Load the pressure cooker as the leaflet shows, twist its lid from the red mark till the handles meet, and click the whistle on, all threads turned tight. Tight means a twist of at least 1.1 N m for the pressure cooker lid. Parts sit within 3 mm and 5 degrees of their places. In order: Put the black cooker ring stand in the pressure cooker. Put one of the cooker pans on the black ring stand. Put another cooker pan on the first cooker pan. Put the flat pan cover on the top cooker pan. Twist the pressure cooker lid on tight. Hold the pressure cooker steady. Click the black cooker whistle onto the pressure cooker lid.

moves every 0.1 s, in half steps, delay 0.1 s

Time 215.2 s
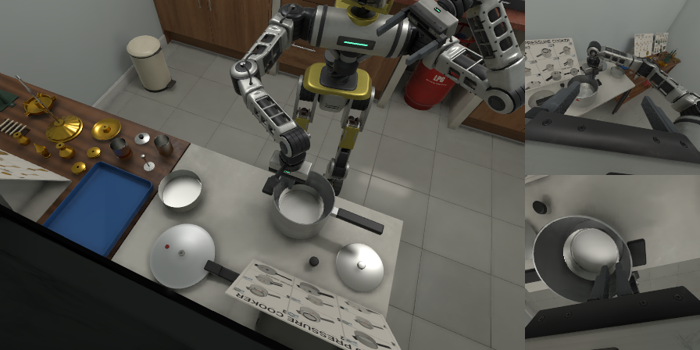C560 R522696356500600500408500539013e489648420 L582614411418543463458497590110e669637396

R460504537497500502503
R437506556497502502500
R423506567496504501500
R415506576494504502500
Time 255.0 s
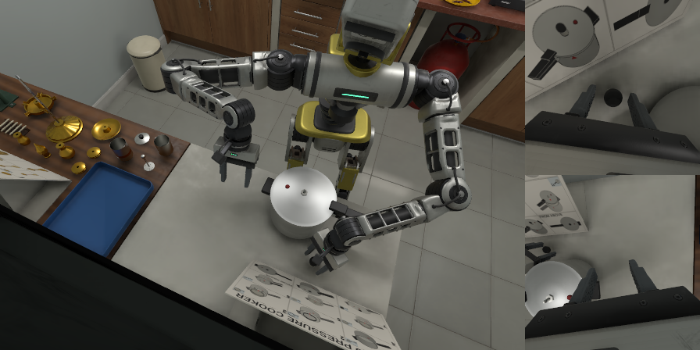C560 R483679348492595468403500525058e440645417 L544733305470594484455500589058e628673337

L500500500500500500460
L500500500500500500490
L500500500500500500490
L500500500500500500490
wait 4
L507480499500498500500
L515458496
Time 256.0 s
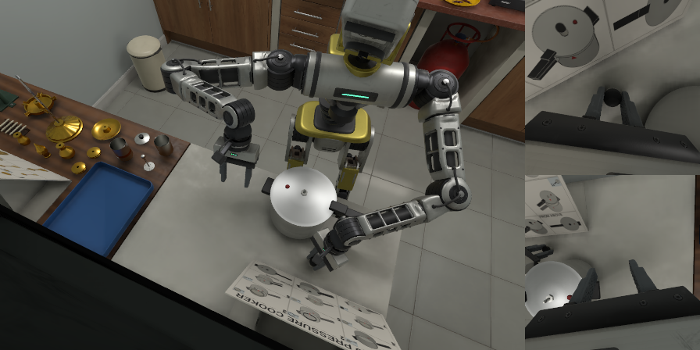C560 R483679348492595468403500525058e440645417 L544733305470594484455500589028e628673337

L516430495
L516410498500498500500
L508398501
L502398506500496500500
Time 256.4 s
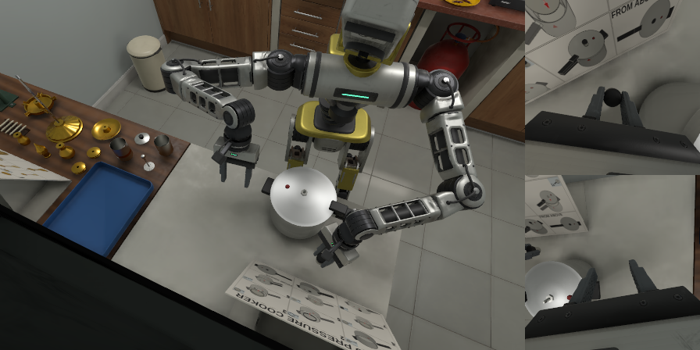C560 R483679348492595468403500525058e440645417 L547717304470594483453501588028e632667335

L493404521
L489410537502498499500
L482420558502498499500
L478428569500496500500
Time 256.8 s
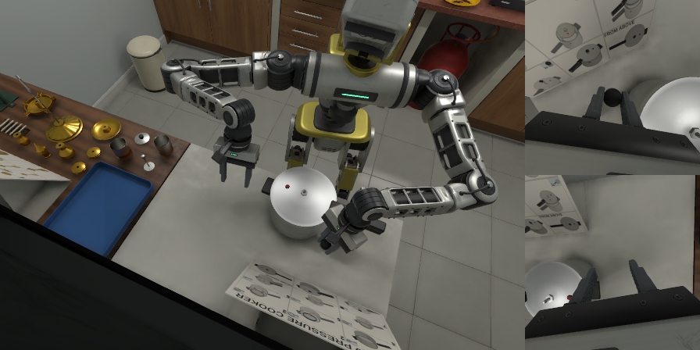C560 R483679348492595468403500525058e440645417 L546697310470594483451500587028e633657333

L476440578e477464493
L475448584500498500500
L473454588502498499500
L473458588
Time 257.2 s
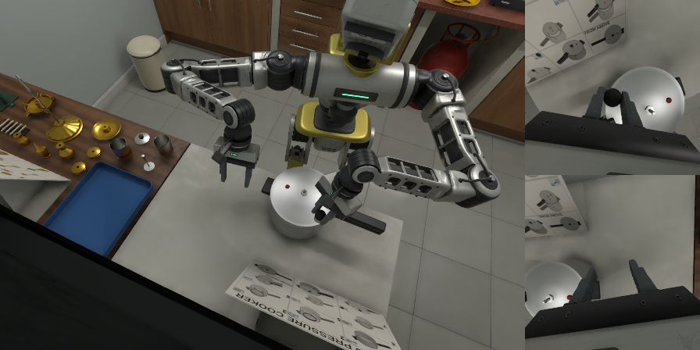C560 R483679348492595468403500525058e440645417 L542685325471594482450501586028e628650331

L473466591501496502500
L473476588
L480498567500498500500
L488516540
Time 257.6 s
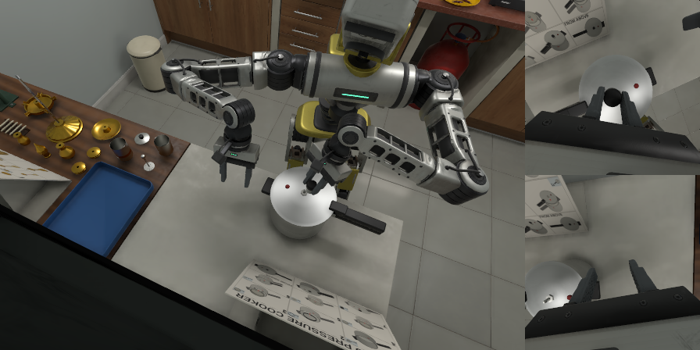C560 R483679348492595468403500525058e440645417 L536678344471594482447500585028e618645331

L495518517
hold
hold
hold
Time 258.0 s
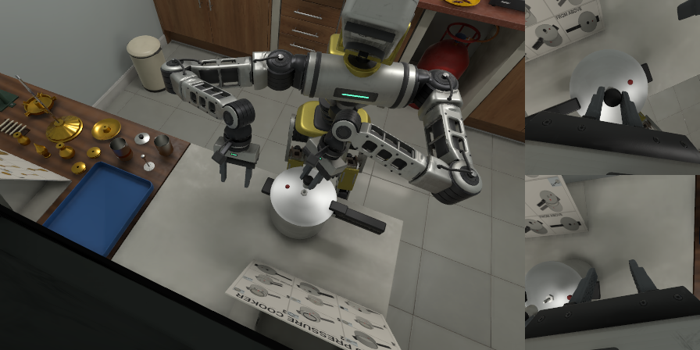C560 R483679348492595468403500525058e440645417 L534681349471594482447500585028e615646332

hold
L500516500
L500532500
L499536498500498500500
L499532498
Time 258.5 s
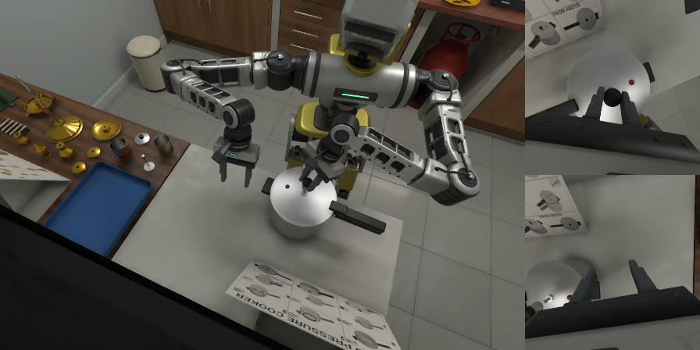C560 R483679348492595468403500525058e440645417 L534685349471594482447500585028e615648332

L500530500
L501528502
L500522500
L500518500
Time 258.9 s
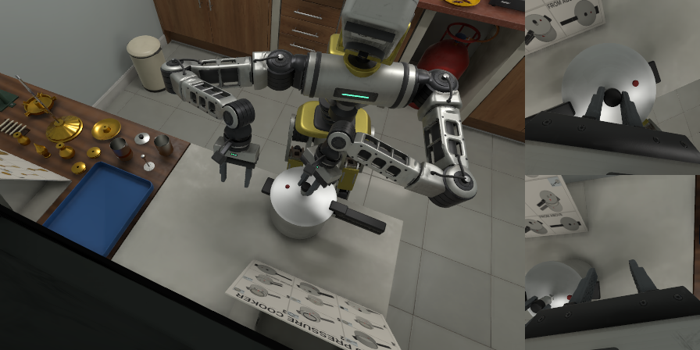C560 R483679348492595468403500525058e440645417 L534691349471594482447500585028e616652332

L500516500
L500520500
hold
hold
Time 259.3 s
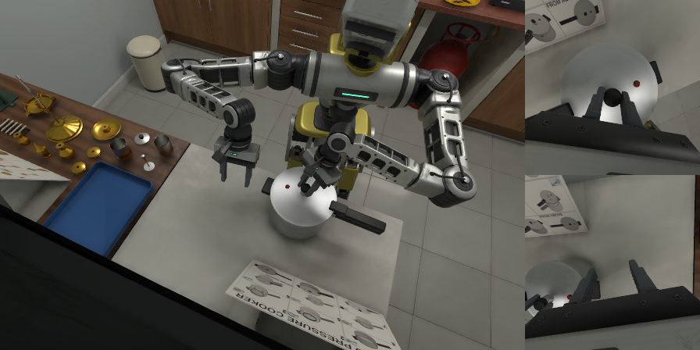C560 R483679348492594468403500525058e440645417 L534692349470594481446500584028e616653332

L500514500
L500508500
L500502500
L501496502
hold
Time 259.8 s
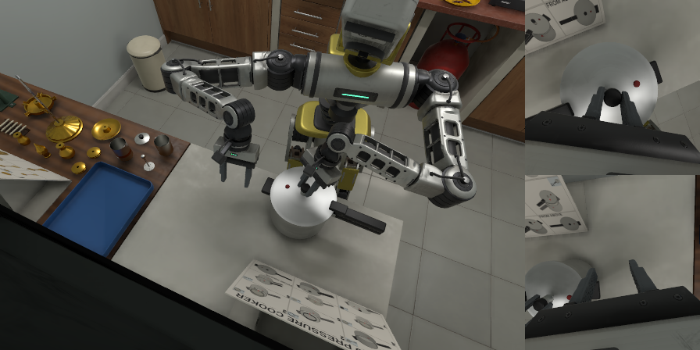C560 R483679348492595468403500525058e440645417 L534692349471594481446500584028e616653332

hold
hold
L500498500
L500500500500500500526
hold
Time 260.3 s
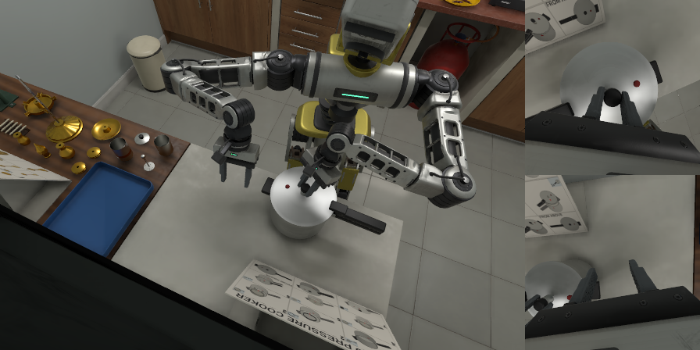C560 R483679348492595468403500525058e440645417 L534692349471594481447500584031e616652332

hold
hold
L503498500
L505482503
L511462507
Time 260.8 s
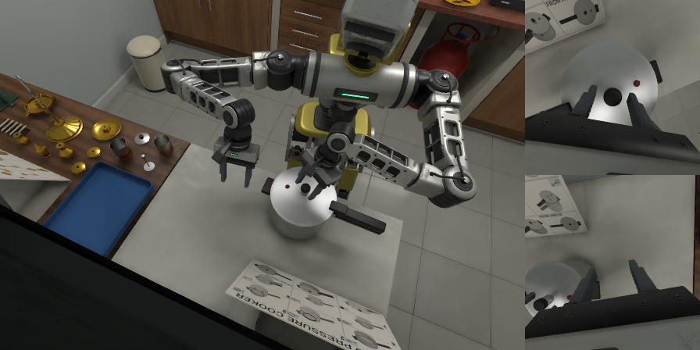C560 R483679348492595468403500525058e440645417 L535692349471594481446500584054e616652332

L516442510
L517424512
L516412510
L513410510
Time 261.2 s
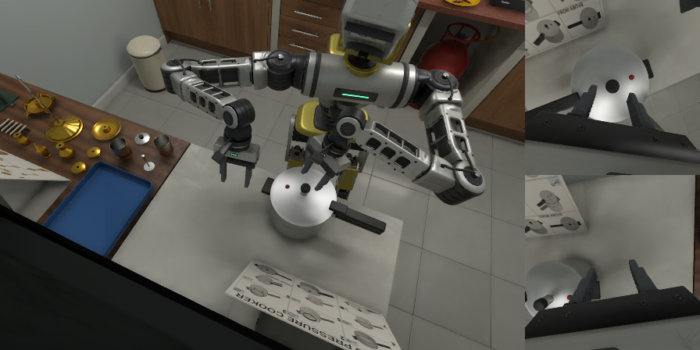C560 R483679348492595468403500525058e440645417 L538678351471594481446500584054e616646331

L509426505
L507446505e502456503
L504472502e507468502
hold
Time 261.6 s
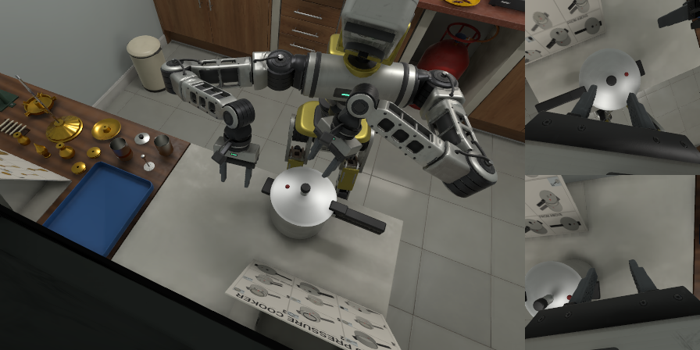C560 R483679348492595468403500525058e440645417 L540664353471594481447500584054e616636332

hold
hold
hold
hold
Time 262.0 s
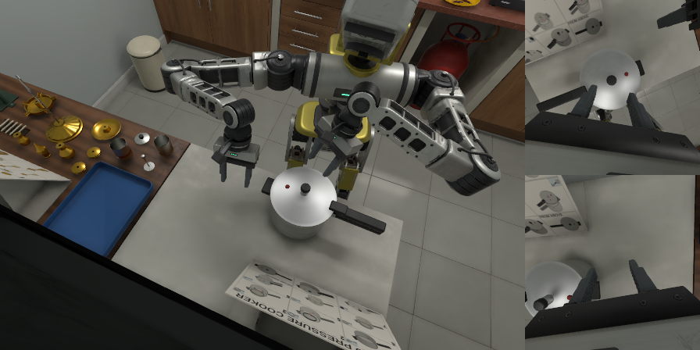C560 R483679348492595468403500525058e440645417 L540663353471594481447500584054e617634332

hold
hold
hold
hold
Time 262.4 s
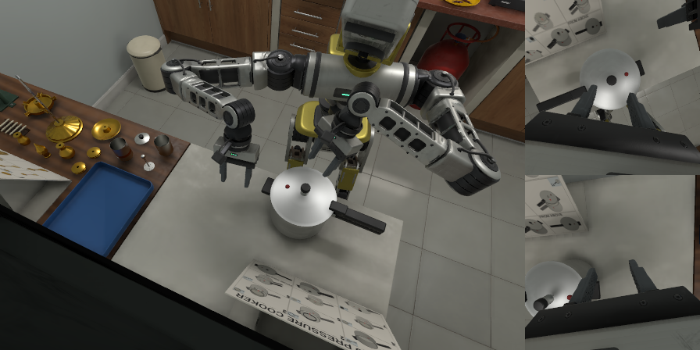C560 R483679348492595468403500525058e440645417 L540663353471594481447500584054e617634332

done
